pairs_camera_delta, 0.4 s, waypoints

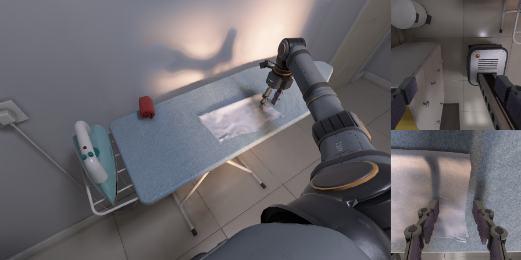R 303 -111 788, -2 65 76, 88 -34 32, 51. L -470 159 262, 0 64 77, 85 -40 33, 106. Camera 1436, 0 -64 -77

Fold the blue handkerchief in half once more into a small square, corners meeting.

R: position x=-1 y=+5 z=+5 rotation rx=+0.1 ry=+0.1 rz=-0.1 grip=-6 | L: position x=+0 y=+0 z=+0 rotation rx=+0.1 ry=+0.0 rz=+0.0
